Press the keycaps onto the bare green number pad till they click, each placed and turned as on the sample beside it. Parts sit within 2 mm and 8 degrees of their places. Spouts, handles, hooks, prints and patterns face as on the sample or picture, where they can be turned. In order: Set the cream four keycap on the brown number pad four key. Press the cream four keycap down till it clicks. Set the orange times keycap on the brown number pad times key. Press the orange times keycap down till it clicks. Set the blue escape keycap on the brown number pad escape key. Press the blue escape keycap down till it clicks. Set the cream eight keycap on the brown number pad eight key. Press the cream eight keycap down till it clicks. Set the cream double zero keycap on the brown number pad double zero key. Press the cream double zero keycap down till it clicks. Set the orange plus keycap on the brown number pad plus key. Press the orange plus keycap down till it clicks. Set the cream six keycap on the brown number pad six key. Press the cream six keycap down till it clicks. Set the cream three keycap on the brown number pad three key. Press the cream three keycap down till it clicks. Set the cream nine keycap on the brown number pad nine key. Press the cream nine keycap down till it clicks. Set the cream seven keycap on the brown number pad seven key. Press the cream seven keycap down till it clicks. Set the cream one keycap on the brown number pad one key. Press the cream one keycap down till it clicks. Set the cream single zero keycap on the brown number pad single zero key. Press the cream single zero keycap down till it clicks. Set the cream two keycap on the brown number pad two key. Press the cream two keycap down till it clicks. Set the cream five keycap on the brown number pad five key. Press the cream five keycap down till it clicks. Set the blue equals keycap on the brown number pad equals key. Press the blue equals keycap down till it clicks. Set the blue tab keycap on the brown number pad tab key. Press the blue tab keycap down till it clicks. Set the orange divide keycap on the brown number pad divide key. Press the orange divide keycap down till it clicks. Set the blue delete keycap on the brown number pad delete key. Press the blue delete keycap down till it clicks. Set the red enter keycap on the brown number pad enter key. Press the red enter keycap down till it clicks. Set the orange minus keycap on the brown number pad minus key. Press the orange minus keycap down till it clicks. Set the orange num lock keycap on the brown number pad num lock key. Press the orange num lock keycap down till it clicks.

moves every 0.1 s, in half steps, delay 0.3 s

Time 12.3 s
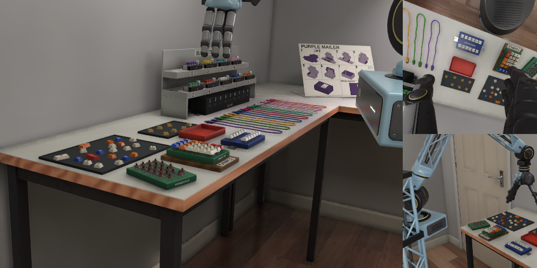C514 R511516579500600500477500403152t500408676i530590678m500590678r470590678e582383512

hold
Ri500503499r500503499
Ri500513494r500513494
Ri500520490r500520490
Ri500527483r500527483
Ri500521485r500521485
Ri500513490r500513490
Ri500507494r500507494
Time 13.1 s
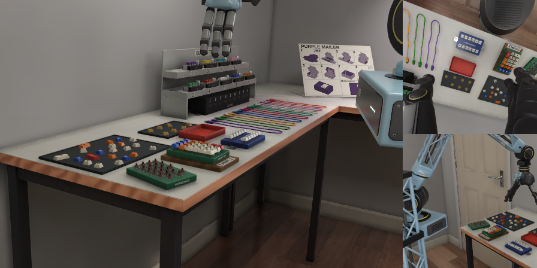C514 R512516579500600500477500403152t500408676i530606671m500590678r470606671e582384512

hold
hold
R493494490500502498500t500504500m500497500
R484488475498504494500t500507500m500493500
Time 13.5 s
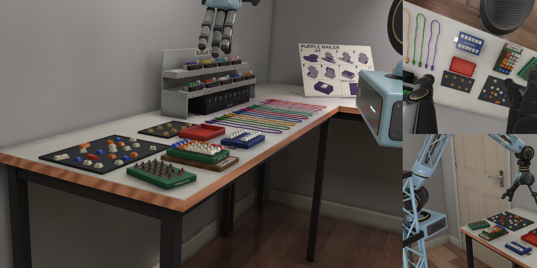C514 R512516579500600500477500403152t500407676i530624657m500590678r470624657e582384512

R469478454495508488500t500510500m500490500
R455470435495512484500t500510499m500490499
R448462426493514482500t500509499m500490499
R446460422493514481500t500508500m500490500
R448462424491514481500t500507500m500490500
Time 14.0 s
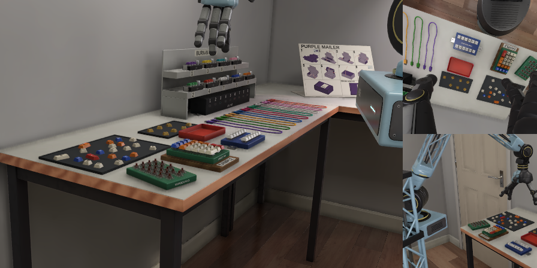C514 R507513573505600498473499404141t500416676i530625657m500581679r470625657e577383508

R446464424491514481500t500506500m500490500
R448464424489514481500t500507500m500489500
R448464424489514483500t500508500m500489500
R451466429489512485500t500508499m500489500
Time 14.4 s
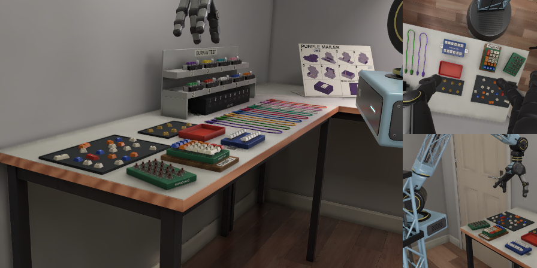C514 R497505557517598492463499407118t500426676i530625657m500568678r470625657e569383505

R457470439491512485500t500508500m500489500
R469478454493508488500t500508500m500489497
R480486469493506492500t500509500m500488492
R491490483t500510500m500489488
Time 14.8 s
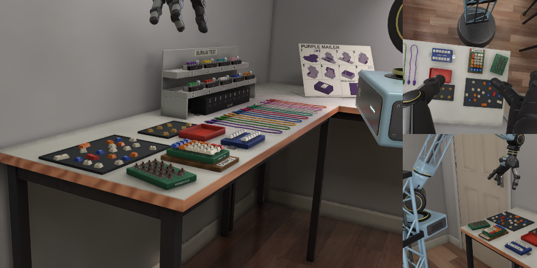C514 R487497541527595483455497411096t500435676i530625657m500554678r470625657e561386504

R496496494t500510500m500490486
Rt500509499m500491490
Rt500509494m500490495
Rt500510489m500490498
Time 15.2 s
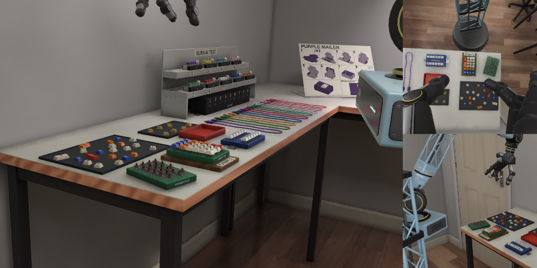C514 R483494536531593479451497413071t500444676i530625657m500538668r470625657e559387504

R500504500t500511485m500490499
R500516500t500510487m500495500e500516504
R500532500t500510492m500495500e502534504
R502548500t500508497e500546504
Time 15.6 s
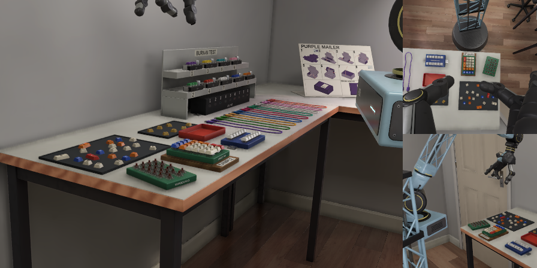C514 R483494536531593479451496413049t500455671i530625657m500528660r470625657e559387505

R500554500t500506500m500497500e498548502
R500552500t500505501e498546502
R500546500t500506500e498544500
R500540500t500505500e500542500
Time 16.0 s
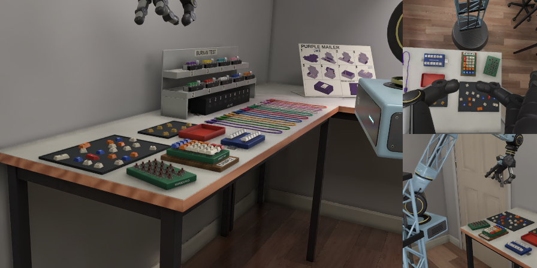C514 R483501536531593479451496413029t500468657i530625657m500521660r470625657e559393505

R500534500t500505500e502542498
R500520500t500500499m500499500e504532496
Rt500503498i500496503m500493497r500496503
Rt500503500i500500501m500501500r500500501
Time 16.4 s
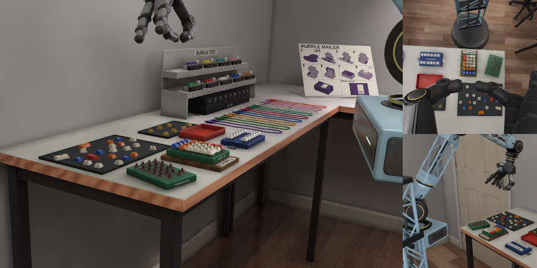C514 R483511535531593479451496413022t500474658i530625657m500519660r470625657e558402506

Rt500503499i500499501m500497498r500499501
Rt500501501i500502498m500503502r500502498
Rm500502501
R499504492500502500500
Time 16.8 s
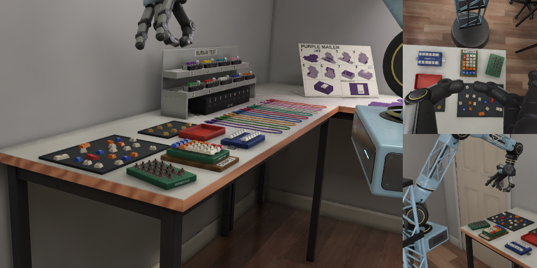C514 R483513535531593479451496413016t500477657i530622659m500516659r470622659e559406505

R494512478500504498500
R489534461502506498500
R482562445502508498500
R481580437502510500500
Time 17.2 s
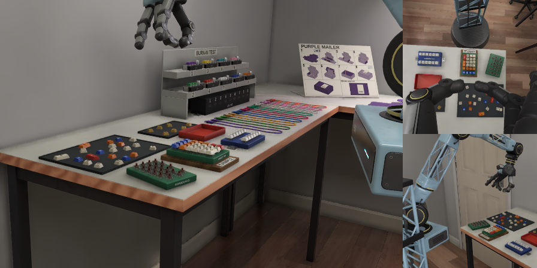C514 R483513535531593479451496413017t500478658i530624657m500519660r470624657e559406505

R481586435502510500500
R481584435502510500500
R481586435502510500500
R481586435502510500500
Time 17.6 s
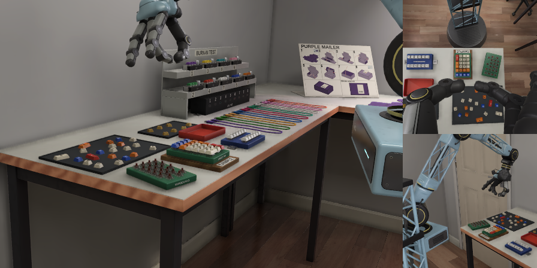C514 R479527523531592478445498416018t500478658i530624657m500519660r470624657e553408504

R481586435502510500500
R481584435502510500500
R479584435502510500500
R484580441502510500500
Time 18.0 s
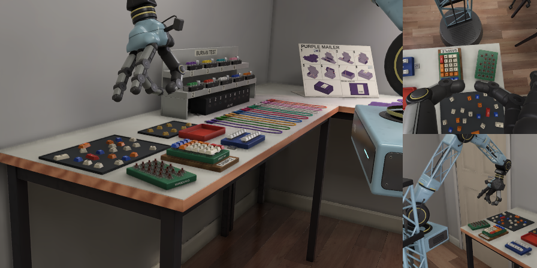C514 R476542512531592477440500420018t500478658i530624657m500519660r470624657e546412504

R486572451502508502500
R491556467500506502500
R495538482
R498522494
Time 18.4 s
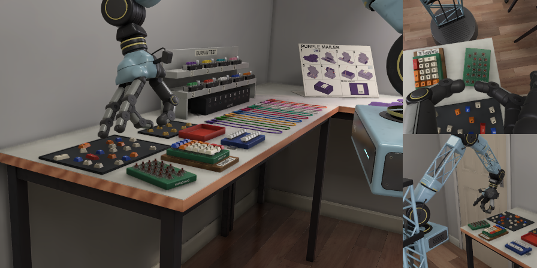C514 R472561497530592476434502425018t500478658i530624657m500519660r470624657e534420504

hold
hold
hold
hold
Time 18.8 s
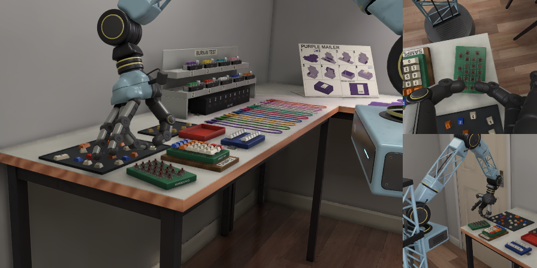C514 R470569494529592476432502426018t500478658i530624657m500519660r470624657e531422505

R499492514500494500500
R498486532500488500500
R496492560500478500500
R494504579500470500500
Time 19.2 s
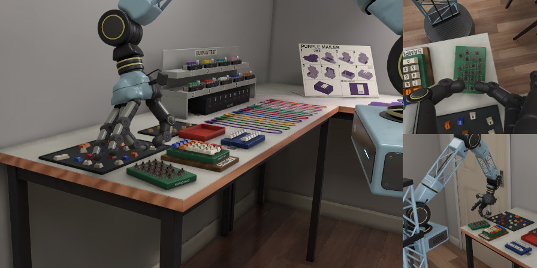C514 R471568494529593476433502426018t500478658i530624657m500519660r470624657e531422505

R493514589502464500500
R493516591502464500500
R493514591502464500500
R493514591500464500500
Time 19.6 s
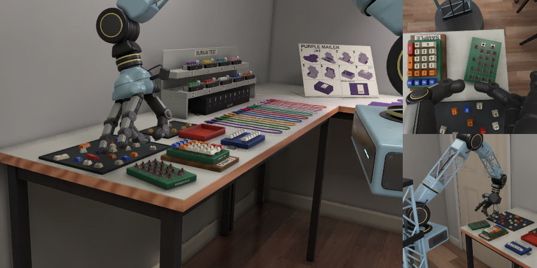C514 R470568509533593482449502414018t500478658i530624657m500519660r470624657e531426510

R493516589500464500500
R493516589502464500500
R492518581502468500500
R493518567502474502500
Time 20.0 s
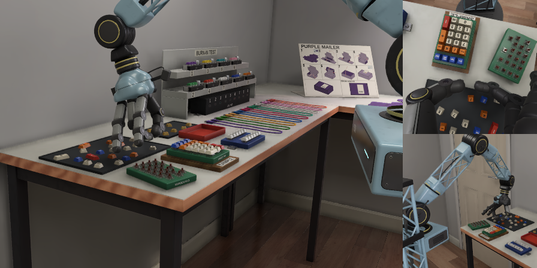C514 R468571526536593490470501405018t500478658i530624657m500519660r470624657e529430515

R497520542502482502500
R500518522502490500500
R500512506
hold
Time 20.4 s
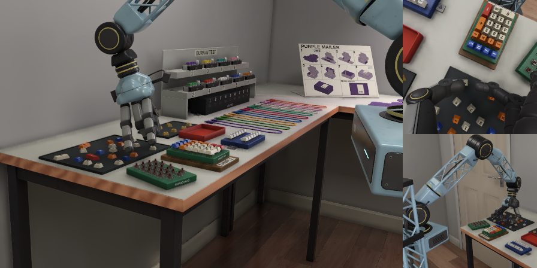C514 R467575542537593498492501400018t500478658i530624657m500519660r470624657e528437521

hold
R500500500
hold
hold
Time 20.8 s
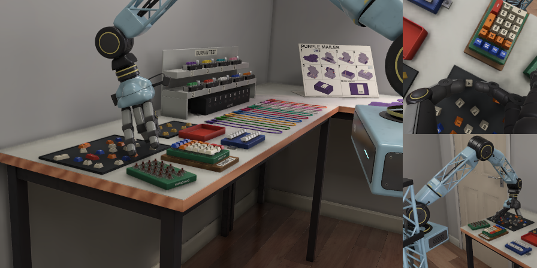C514 R467576543538593499493502400018t500478658i530624657m500519660r470624657e527438521

hold
R500490500500506500500
R500480500500514500500
R500482500500526500500e511496509
R500490500500534500500
R500498500500538500500
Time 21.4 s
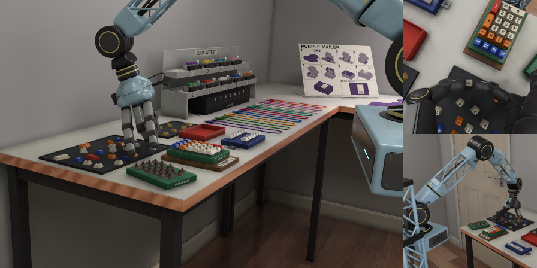C514 R467575543538593498490502400018t500478658i530624657m500519660r470624657e527438521

R500500498500538500500
R500500498500540500500
R498500500498540500500
R498500500498538502500
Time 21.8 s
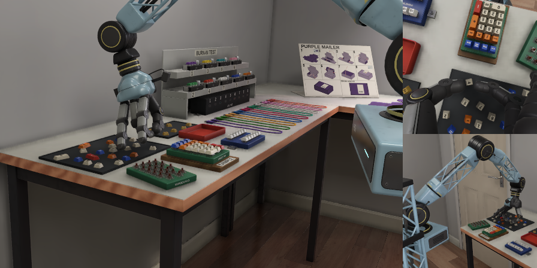C514 R467573543536593490467502406018t500478658i530624657m500519660r470624657e529438523

R500500500500538502500
R500500500500538500500
R500500500500540500500
R500500500500540500500
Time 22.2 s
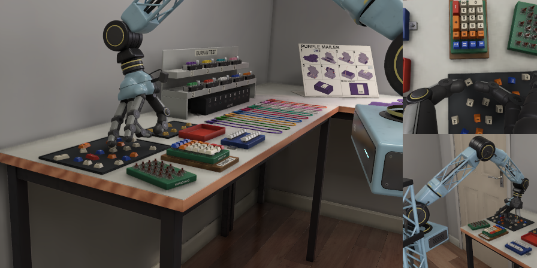C514 R466574543531593480442502418018t500478658i530624657m500519660r470624657e530438525

R500498500500538500500
R500498500498538500500
R500500500498538500500
R502500500500538500500
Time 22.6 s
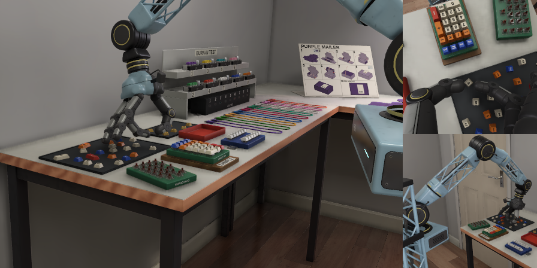C514 R466573543524593471420502440018t500478658i530624657m500519660r470624657e532437526

R500500500500538502500
R498500500500538502500
R500500502500540500500
R500500500500540500500
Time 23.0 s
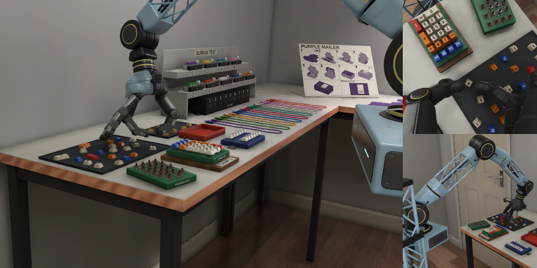C514 R466574542517593466408502461018t500478658i530624657m500519660r470624657e534436527

R500498500500538500500
R500498500500538500500
R498500498500538500500
R500500500500538502500
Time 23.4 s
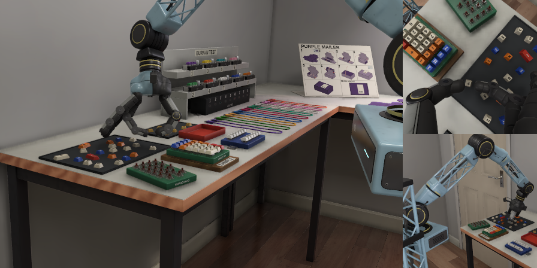C514 R466574543506593463401502489018t500478658i530624657m500519660r470624657e537433527

R502500500500538502500
R502498502500538500500
R500500500500538500500
R498500500500540500500
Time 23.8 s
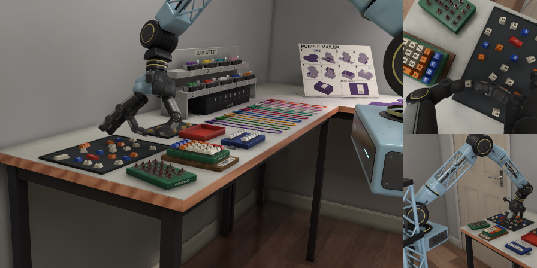C514 R465574543496593463401502516018t500478658i530624657m500519660r470624657e540430526

R500498500500540502500
R500500500500538500500
R502500502500538500500
R500500500500538500500
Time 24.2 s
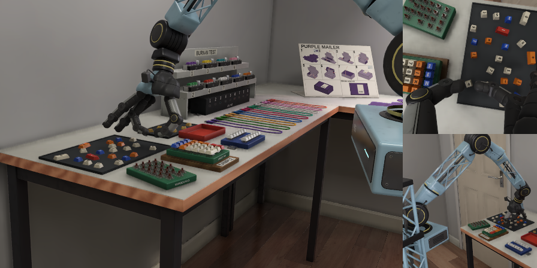C514 R465573543484593466411502546018t500478658i530624657m500519660r470624657e543426524

R500498500500538500500
R500500500500538500500
R500500500500538500500
R500498500500538502500
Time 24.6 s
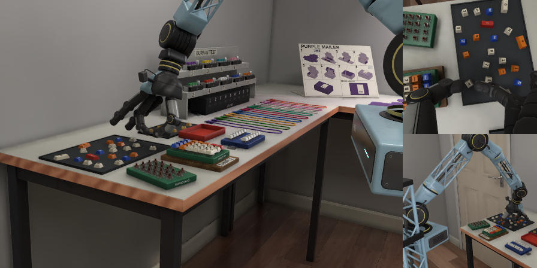C514 R465573543477593471425502566018t500478658i530624657m500519660r470624657e545423522

R500500500500538500500
R500502498500538500500
R500500498502538500500
R502498500502540500500
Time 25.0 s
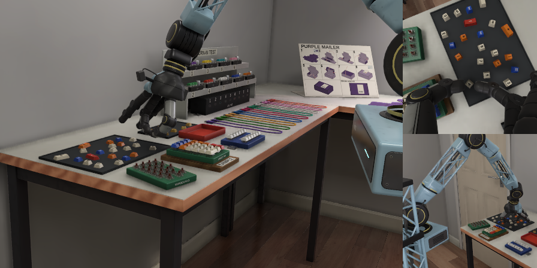C514 R465574544468593479449502586018t500478658i530624657m500519660r470624657e547419518

R500498502500540500500
R498500500500538500500
R500500500500536500500
R500504500502534500500
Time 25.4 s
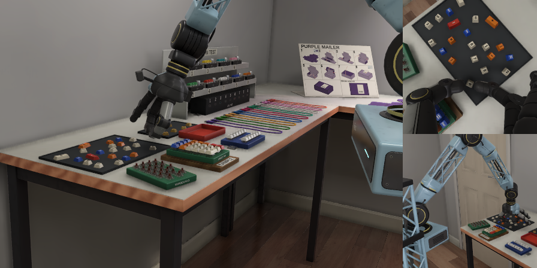C514 R465574544464593488472502596018t500478658i530624657m500519660r470624657e547417514

R500508500502528500500
R500514500500518500500
R500516500500510500500
hold
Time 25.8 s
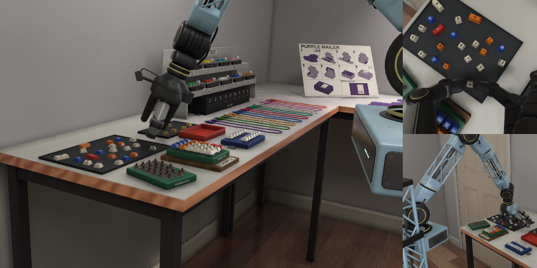C514 R465574544462593497496502600018t500478658i530624657m500519660r470624657e546415510

R500504498
hold
hold
hold
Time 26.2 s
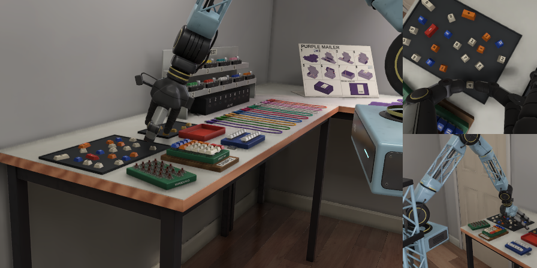C514 R465576544462593500503502600018t500478658i530624657m500519660r470624657e544416510

R502514500506504500500
R502526502510506499500
R502522500508504499500
R502508502
hold
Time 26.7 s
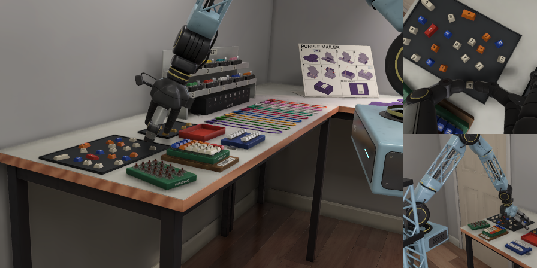C514 R465577544462593501504500600018t500478658i530624657m500519660r470624657e544416510

hold
hold
R500502500
R498506500
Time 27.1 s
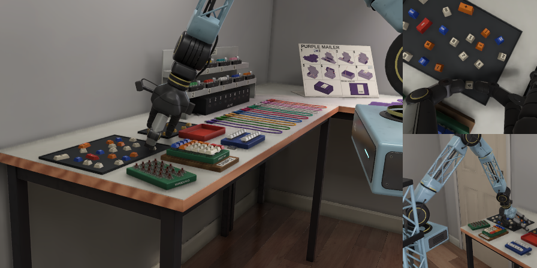C514 R465580544463593505506497600018t500478658i530624657m500519660r470624657e543417511

R498508500
R500506500
R502506500
R502508500
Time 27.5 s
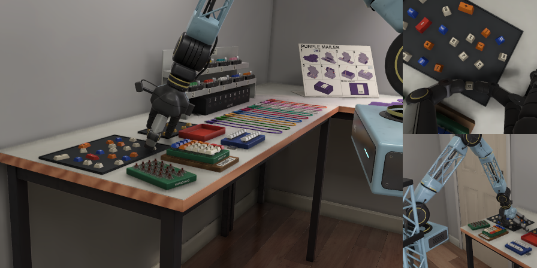C514 R465581544463593505506497600018t500478658i530624657m500519660r470624657e543418512

R500508500
R500506500
R500508500r500501500
R500510502t500500501
